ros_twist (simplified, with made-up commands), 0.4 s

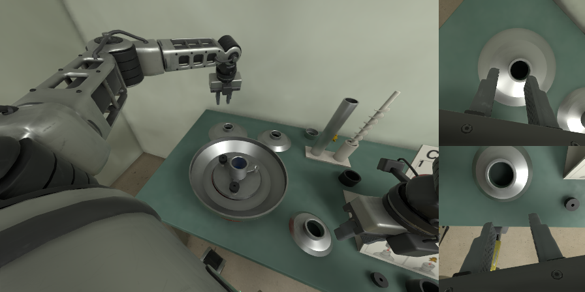R 332 -133 151, 0 1 -100, 48 -88 -1, 41. L 585 363 191, 25 24 -94, 70 -71 1, 32. Base. Head 35 45. Camera 107 47 493, 58 41 -71, 57 -82 0

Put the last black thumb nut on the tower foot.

right_twist: {linear: {x: 0.026, y: -0.229, z: -0.099}, angular: {x: -0.01, y: -0.01, z: 0.04}}
right_gripper: {position: 0.041}
left_twist: {linear: {x: 0.000, y: 0.000, z: 0.000}, angular: {x: 0.00, y: 0.00, z: 0.00}}
left_gripper: {position: 0.032}
cmd_vel: {linear: {x: 0.000, y: 0.000}, angular: {z: 0.000}}
head: {pan: 0.00, tilt: 0.00}
